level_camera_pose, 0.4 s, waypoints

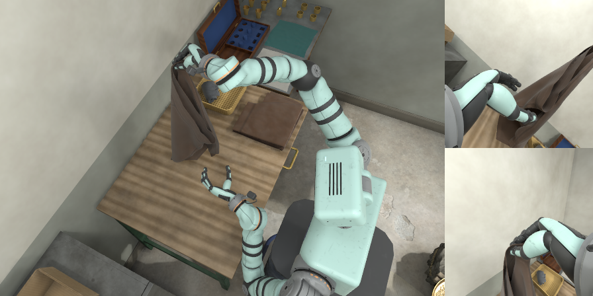R -164 657 664, -79 60 14, -2 -26 97, 0, tips 10 30 105, 18 39 105, 3 42 107. L -70 968 476, -12 -7 99, 99 3 12, 61, tips 13 -2 105, 18 -76 106, 3 -76 105. Base. Camera 2148, -4 86 50, 100 5 0
R459664416421560514498474597000t500500500i500500500m500500500 L483742369488493599599503512061t500500500i500500500m500500500 B500500500

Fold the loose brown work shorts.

Rt508536481i497479488m502485492 L483742370485491599599499514062
